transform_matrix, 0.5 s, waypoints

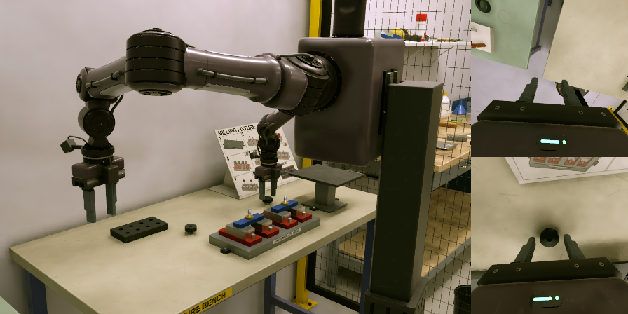R 508 -504 889, 0 0 -100, -20 -98 0, 58. L 462 391 1109, 0 0 -100, 0 -100 0, 48. Base. Camera -318 1093 1500, 51 -83 -25, -85 -53 1
right matrix: 0.980 -0.201 -0.001 0.508 -0.201 -0.980 0.000 -0.504 -0.001 0.000 -1.000 0.889; gripper: 0.058
left matrix: 1.000 -0.003 0.000 0.462 -0.003 -1.000 0.004 0.391 0.000 -0.004 -1.000 1.109; gripper: 0.048
base: 0.000 0.000 0.000

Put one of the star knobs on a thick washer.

right matrix: 0.979 -0.202 -0.002 0.509 -0.202 -0.979 -0.002 -0.503 -0.002 0.003 -1.000 0.866
left matrix: 1.000 -0.003 0.000 0.462 -0.003 -1.000 0.004 0.391 0.000 -0.004 -1.000 1.108
